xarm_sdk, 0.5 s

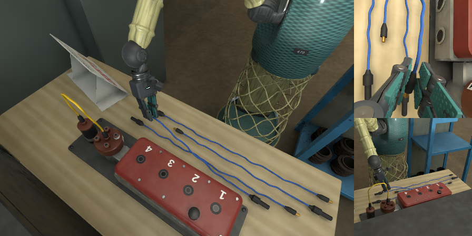R 736 -526 969, 28 26 -92, 88 -44 15, 15. Camera 1123 -275 1566, -55 -20 -81, -35 94 1
arm.set_servo_cartesian([736.4, -525.6, 969.4, 170.9, -20.6, 66.5])
arm.set_gripper_position(117)

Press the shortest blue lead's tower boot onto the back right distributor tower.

arm.set_servo_cartesian([718.0, -604.7, 994.8, 166.4, -38.0, 56.7])
arm.set_gripper_position(62)
